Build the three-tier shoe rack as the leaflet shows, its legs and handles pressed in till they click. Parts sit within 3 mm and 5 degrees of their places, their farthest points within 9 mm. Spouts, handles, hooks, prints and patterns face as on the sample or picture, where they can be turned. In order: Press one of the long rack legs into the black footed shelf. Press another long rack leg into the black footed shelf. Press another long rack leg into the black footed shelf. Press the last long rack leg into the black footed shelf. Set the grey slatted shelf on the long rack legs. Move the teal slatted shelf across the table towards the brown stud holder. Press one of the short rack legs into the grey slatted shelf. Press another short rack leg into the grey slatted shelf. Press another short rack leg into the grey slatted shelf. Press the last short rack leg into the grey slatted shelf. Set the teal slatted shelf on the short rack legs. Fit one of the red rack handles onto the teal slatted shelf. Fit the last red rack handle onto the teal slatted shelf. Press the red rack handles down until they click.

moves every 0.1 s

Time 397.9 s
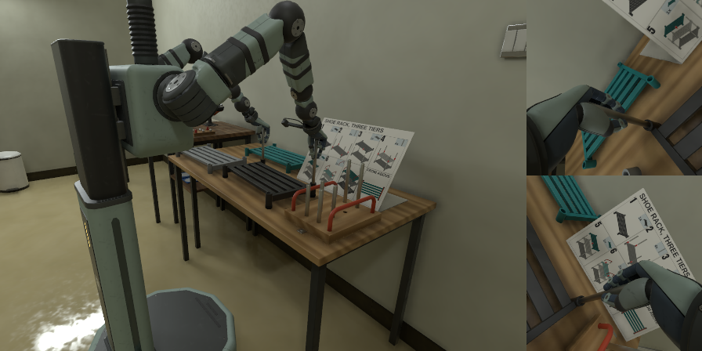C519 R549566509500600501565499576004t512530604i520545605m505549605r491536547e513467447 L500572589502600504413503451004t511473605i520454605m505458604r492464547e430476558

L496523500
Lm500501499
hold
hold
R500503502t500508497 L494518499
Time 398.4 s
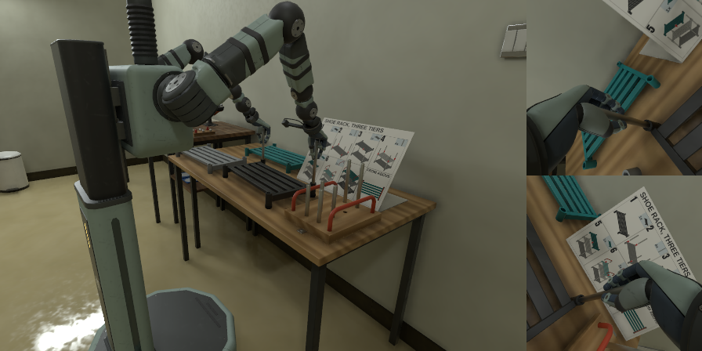C519 R549566509500600500565500576004t512530604i520545605m505549605r491536547e513467447 L501572589501600504413503451004t509473604i519455604m505458603r491464547e430477558

R500506502i500498499 L493513499
R500511502m500493497 L494507499
R499516501t500509497 L494501499
R498519500t500511497 L495497499
R497520498t501512497i499497499m500496499 L496494499
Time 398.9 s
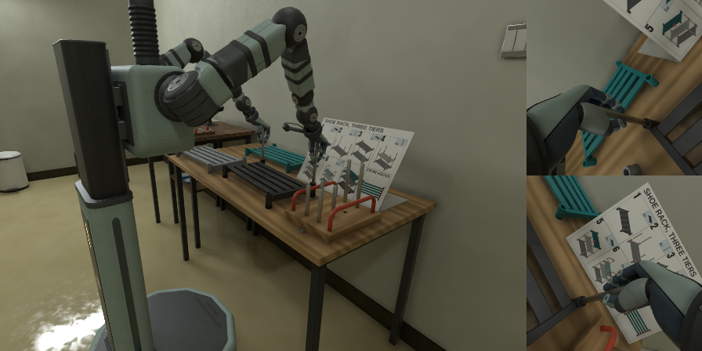C519 R550570510501600501566499575004t513527604i520543604m505546604r491536547e514470448 L500572589499600503413500452004t510471604i520453605m505456604r492464547e430475557

R497523496 L498494500
R498523496t501514496 Lt503490497i498508497m500504498
R499523496
Lt501491498i498510497m500501500
hold
hold
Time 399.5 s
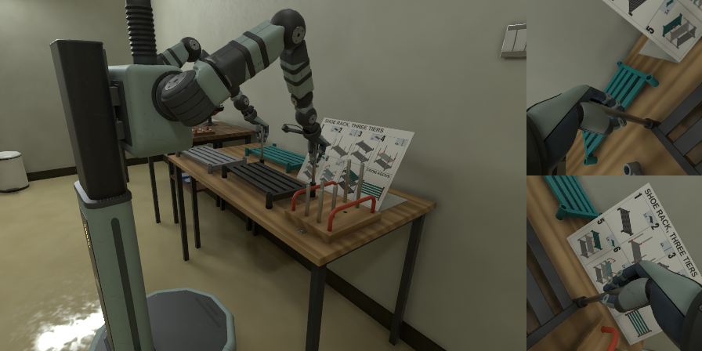C519 R549571510501600501565498576005t513526605i519542604m505544603r491536547e515471449 L499570589500600503413501451002t511470604i520452606m505459603r492464547e429475558

R498519496 L502502500t501492497i498508497
R498514496 L502504500t500497499i499503499
R499508496 Lt500500499i500499500
R499501497 L501503500t501500500m500498500
R499497497 Lt501500500i500498500
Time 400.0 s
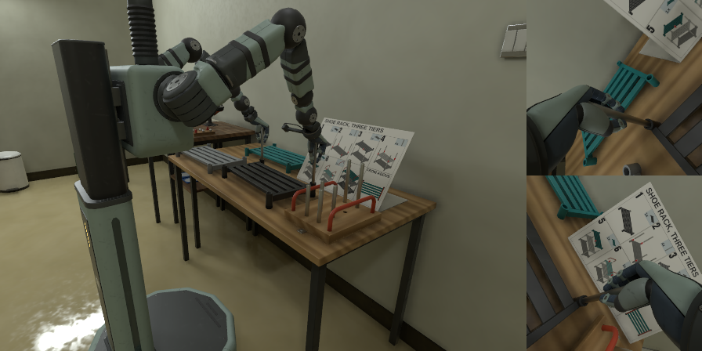C519 R549571510500600499565501576005t513527605i519543604m505546604r491536547e514470449 L499571589500600503413501451005t510473605i520452606m505460603r492464547e429475558

R499494498 Lt501500500i500498500m500497500
R500493498t500511497 Lt501501499i500496500m500496500
Ri499497499m500495498 Lt502504499i500493500m500490501r500501502
Rt500512496 Lt503509499i500491500m500486502r500501504
Lt503509500m500487502r500501504
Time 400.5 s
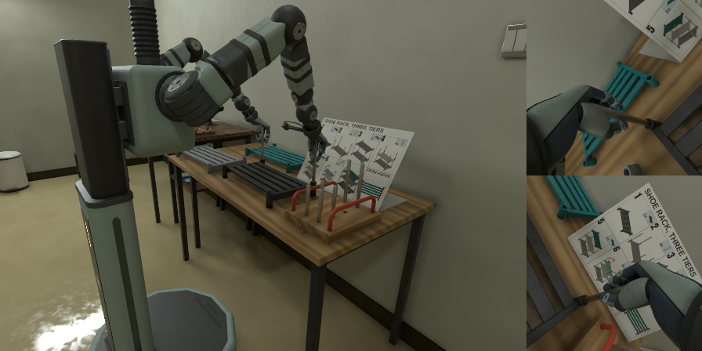C519 R549569509500600499565501576005t514528605i519543605m505546605r491536547e513468448 L500571589500600503413501451018t511477604i520445606m505450604r492464549e429475558

Ri499496498m500495497 Lt501505501r500501505
Lt500501501m501496501r500501504
R500499499t500510497i499497499m500496498 L499500499t500499500r500501504
R499501499t500504499i500499500m500499499 L499491499
R499503499t500499500i500501500m500501500 L499480499t500499500m500499500
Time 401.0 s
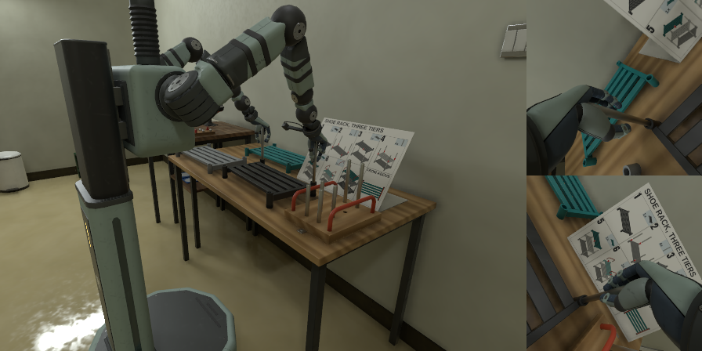C519 R549570509500600499565501576005t514528605i519543605m505547605r491536547e513468448 L499570589500600502413501451028t512482604i520441606m505441605r492466555e428474557

R499502499 L499467499e490485496
Rt500499500i500501500 L499458499
Rt500499500i500502500m500501500 L499453499
R499499499t500497500i500503500m500503500 L500453497
R499491499t500495500i500509501m500508500r500499502 L505463485
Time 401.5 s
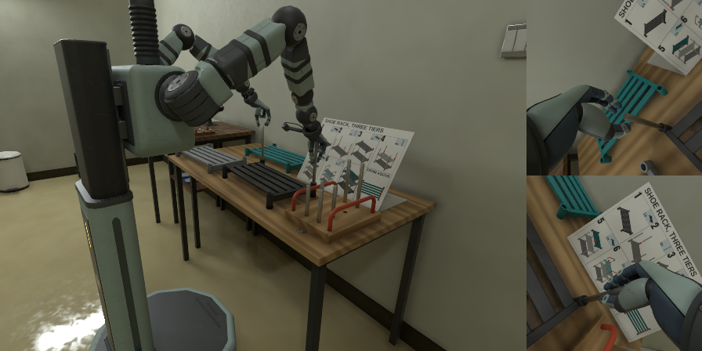C519 R549570509500600500565500576009t513526605i519545605m505549605r491536547e514469448 L499551589500600503413501451028t512481605i520441606m505440605r492466555e421463553

R499479499t500493500i500512501m500511500r500498505 L511476470
R499467500i500512500r501498506 L515489460
R500459500t499497499m500505500r501499505 L518496455499500500500
R500453499i501504500r500500504 L518501453
R500452498r500500503 L518501454499500500500
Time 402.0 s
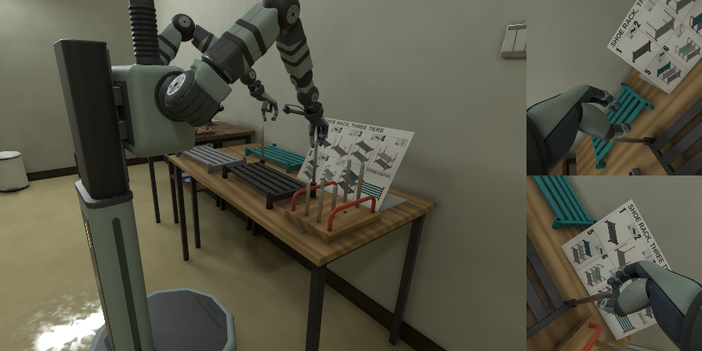C519 R549552509500600500565500576028t513519604i519559605m505560605r492534553e507459442 L508543569500600502413501451028t512481605i520441606m505440605r492466555e426457542

R502461486 L517501456
R507473473e497489470 L516501458
R509484466 L515501461499500500500
R510492466 L514500466
R507496472 L510500474
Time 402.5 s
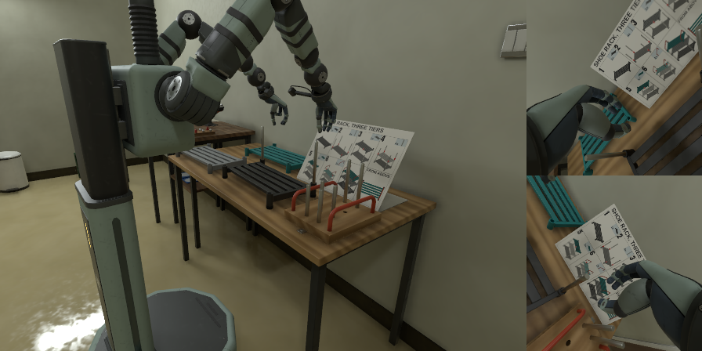C519 R553539496500600500566500576028t513519604i520560605m505560605r492534555e504452428 L517543547500600500413500451028t512481605i520441606m505440605r492466555e435457531

R505496478 L507500479
R502497487 L503500488
hold
hold
hold
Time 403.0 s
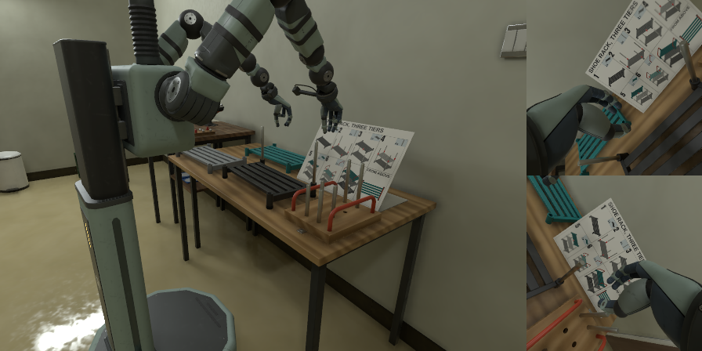C519 R555538490500600500565500576028t513519604i520560605m505560605r492534555e504452422 L519543542500600500413500451028t512481605i520441606m505440605r492466555e437457528

hold
hold
hold
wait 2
B500498499
B502490496
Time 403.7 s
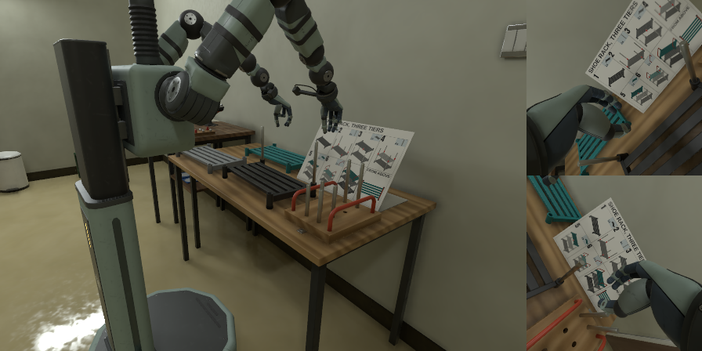C519 R555538490500600500566500575028t513519604i520560605m505560605r492534555e504452422 L520543541500600500413500452028t512481605i520441606m505440605r492466555e437457528

B504478491
B505466486
B506456481
B508449478
L499499498 B509444476
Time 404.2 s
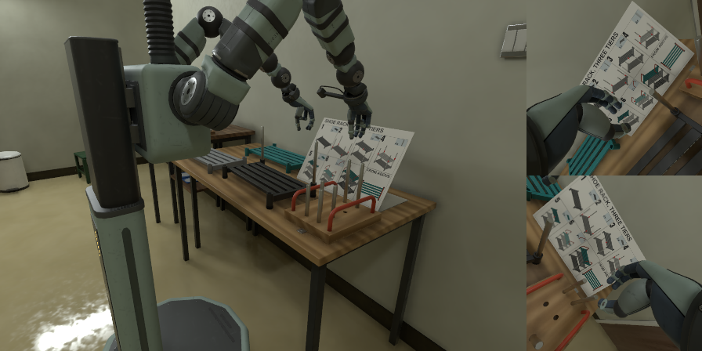C519 R573539465500600500570500571028t513519604i520560605m505560605r492534555e516452404 L541543519500600500410500457028t512481605i520441606m505440605r492466555e455457513

B509442476
B508443476
B508445477
B507450479
B506460483
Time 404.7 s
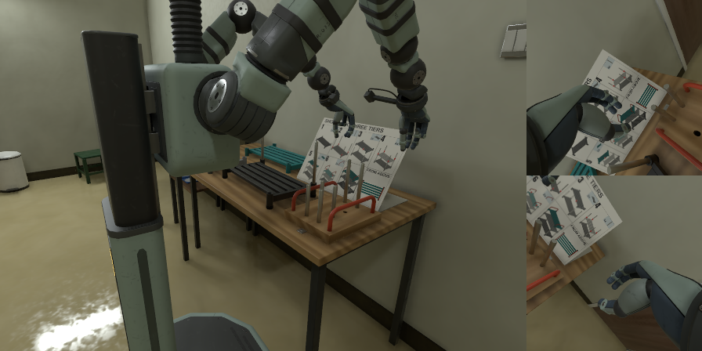C519 R595539431500600500576500565028t513519604i520560605m505560605r492534555e533452374 L568544487500600501406500465028t512481605i520441606m505440605r492466555e482457488

B504470487
B503482492
B501493497
hold
hold
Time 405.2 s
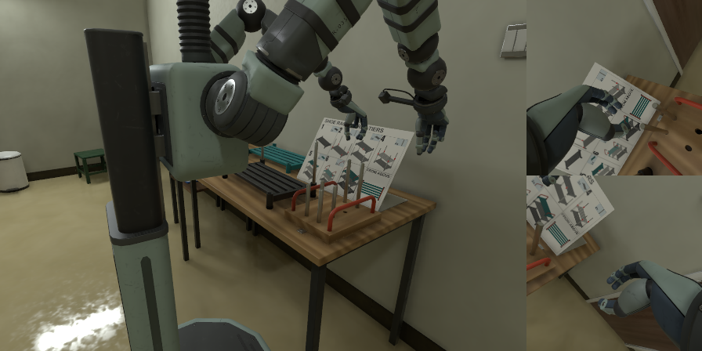C519 R599538423500600500577500564028t513519604i520560605m505560605r492534555e538452365 L573543480500600500406500467028t512481605i520441606m505440605r492466555e489457481

hold
hold
hold
R499499500
hold
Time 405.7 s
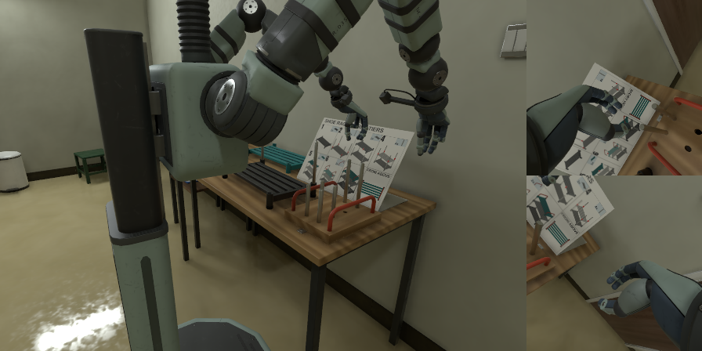C519 R599539423500600500577500563028t513519604i520560605m505560605r492534555e538452365 L573544480500600500406500467028t512481605i520441606m505440605r492466555e490457480

hold
hold
hold
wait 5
R498499501
hold
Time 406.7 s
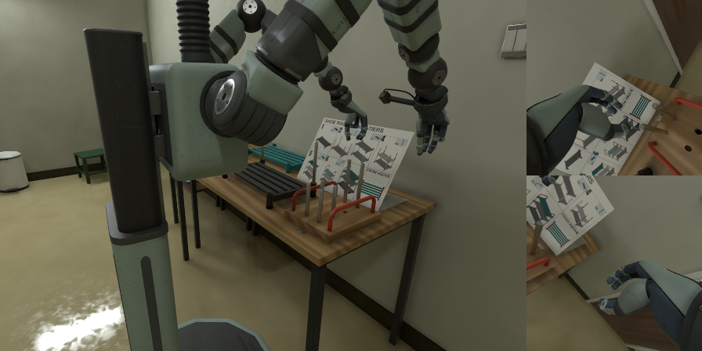C519 R599538423500600500577500563028t513519604i520560605m505560605r492534555e538452365 L573543480500600500406500467028t512481605i520441606m505440605r492466555e490457480

hold
hold
L497511501
L496523501
L496533501
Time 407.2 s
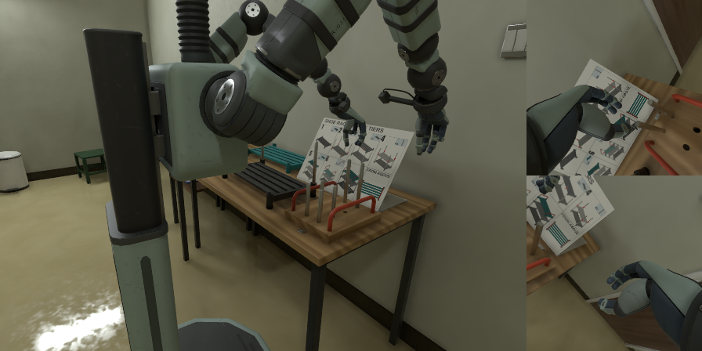C519 R599538423500600500577500563028t513519604i520560605m505560605r492534555e538452365 L572550480500600500406500467028t512481605i520441606m505440605r492466555e491459481

L496538502
L496541501
L497539501t500497500i500503500m500502500
L498535500t500494500i500506500m500505500
L499530500m500505500
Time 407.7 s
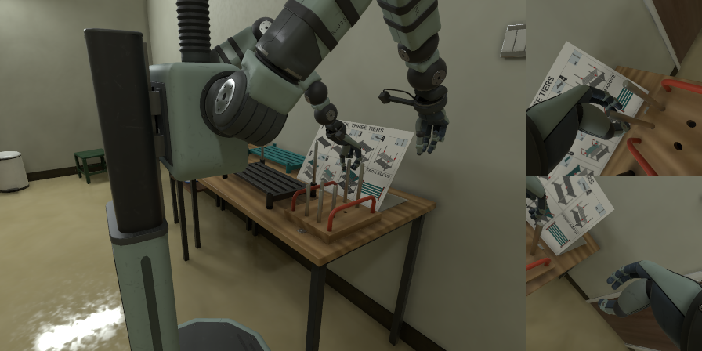C519 R599538423500600500577500563028t513519604i520560605m505560605r492534555e538452365 L571571481500600500406500467022t513478605i520444606m505443605r492466555e500469482

L499524501t500495500i500506500m500505500
L498518500t500495500i500506500m500505500
L498509500t500495500i500506500m500505500
Lt500495500i500507500m500505500
Lt500495500i500507500m500506500
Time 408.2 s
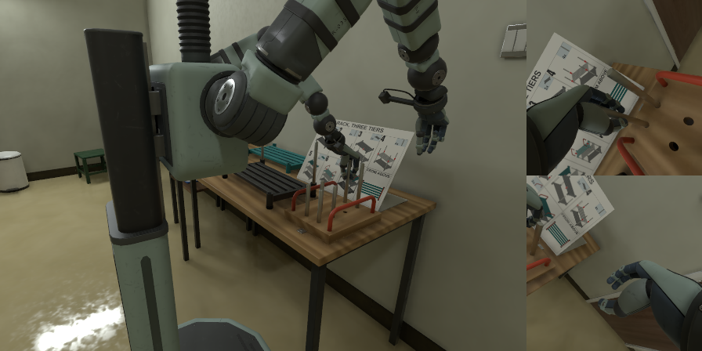C519 R599538423500600500577500563028t513519604i520560605m505560605r492534555e538452365 L571577481500600500406500467008t513472605i521452606m505450606r492466555e503475483

Lt500499500i499502500m500506500
Lt500496499i499504499m500501499
Lt501491497i498505498m500502498r500500499
Lt502486495i499505497m500503497r500500497
Lt502488496i500502498m500503498
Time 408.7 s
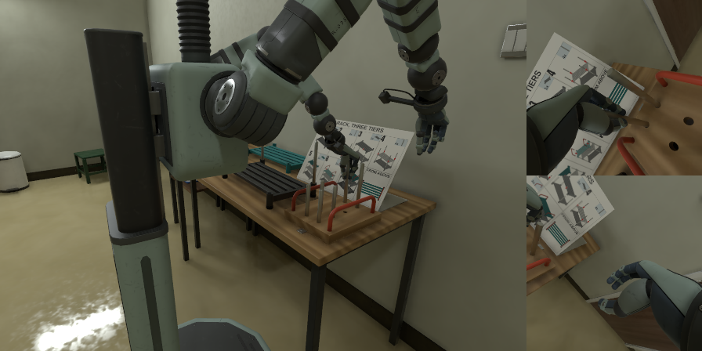C519 R599538423500600500577500563028t513519604i520560605m505560605r492534555e538452365 L571577481500600500406500467004t512471605i520457606m505452605r492466554e503475483

Li500501499
Lr500500498
Li499500499m499504498r500500498
hold
L499497500t503490497i499500499r500500498
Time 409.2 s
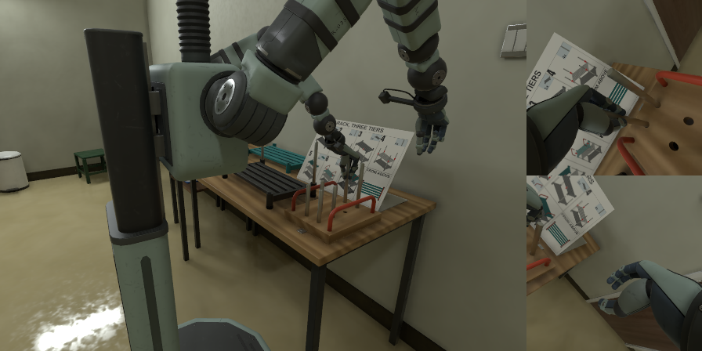C519 R599538423500600500577500563028t513519604i520560605m505560605r492534555e538452365 L571577481500600500406500467004t511471605i520457606m505451605r492466551e503475483

L499488500
L499477500
L499465501i500501499r500499498
R497499502 L498456501
R493502511 L497451501
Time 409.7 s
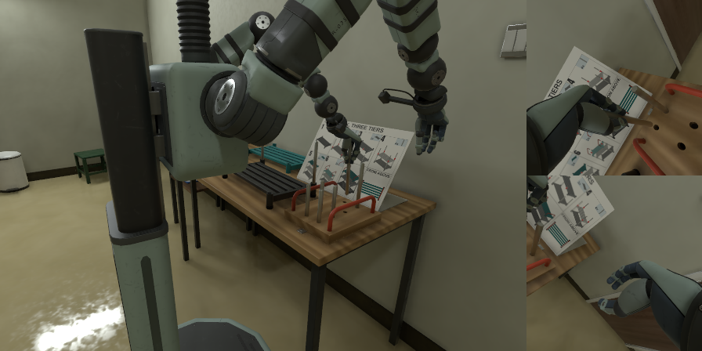C519 R599538424500600500577500563028t513519604i520560605m505560605r492534555e538452365 L571561481500600500406500467004t512471605i520457606m505452605r492465548e497466482

R488505523 L494451503
R483508536 L483459511
R480510544 L471469520
R478511548 L463481526
R477511549 L459489528
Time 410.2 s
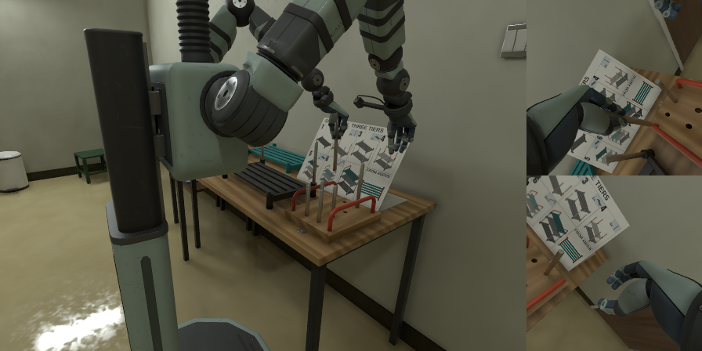C519 R590544445500600499577501563028t513519604i520560605m505560605r492534555e538452381 L559544489500600500406500467004t512471605i520457606m505452605r492465548e481452486

R478511547 L458493528
R479510545 L459494528
R482509539 L462495525
R484508533 L466495522e468498521
R488506525 L471495518e472500518
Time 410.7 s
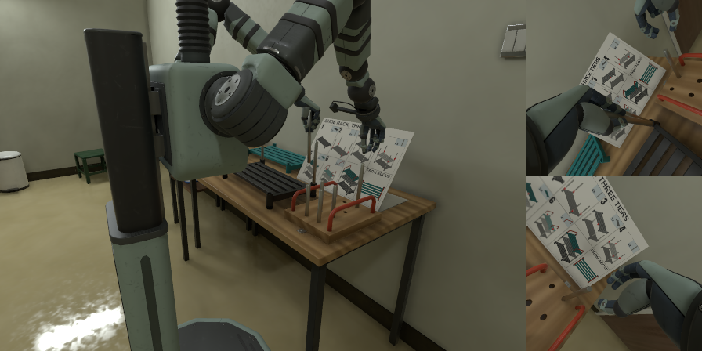C519 R580549467500600499577501563028t513519604i520560605m505560605r492534555e536457400 L539541503500600500406500467004t512471605i520457606m505452605r492465548e463448498

R491504519 L477496515e478500513
R495502509 L487498508e489500506
R498500502
hold
hold
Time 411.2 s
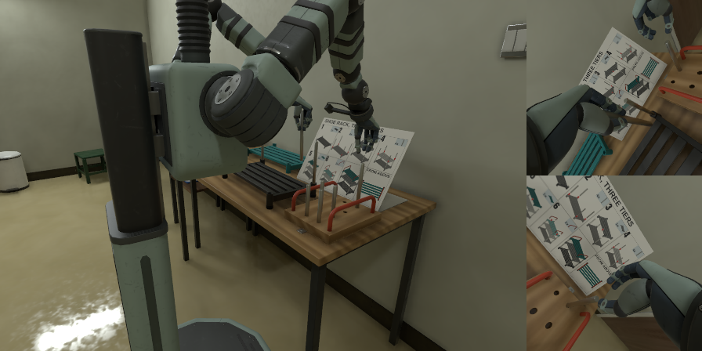C519 R579550471500600500577500563028t513519604i520560605m505560605r492534555e535459404 L534541506500600500406500467004t512471605i520457606m505452605r492465548e456447501

hold
hold
L499499499
hold
Lt501490497i500501499m500503499r500499499
hold
